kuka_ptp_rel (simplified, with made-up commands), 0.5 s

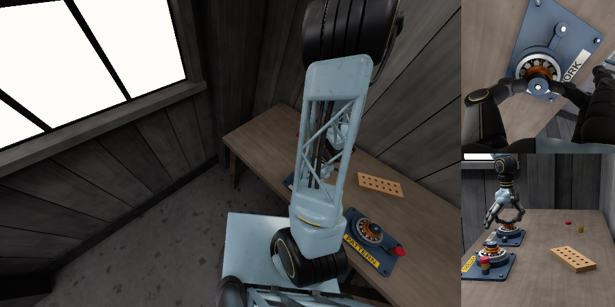R joints -17 31 -49 140 53 29 125, 428 -184 935, 0 0 -100, -92 38 0, 34, tips 0 -30 158, 30 108 169, 0 28 160, -30 108 169. Torso joints 547. Base. Camera 12 209 1689, 58 5 -81, 9 -100 0

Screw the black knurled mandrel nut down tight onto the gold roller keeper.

PTP_REL {A1 -4.71, A2 3.76, A3 -6.04, A4 -0.23, A5 5.07, A6 4.25, A7 24.58}
GRIP(36.5)
SET_thumb({thumb_x 0.0, thumb_y -4.2, thumb_z 1.0})
SET_middle({middle_x 0.0, middle_y 4.5, middle_z 0.5})
SET_ring({ring_x 0.0, ring_y 0.0, ring_z 1.0})
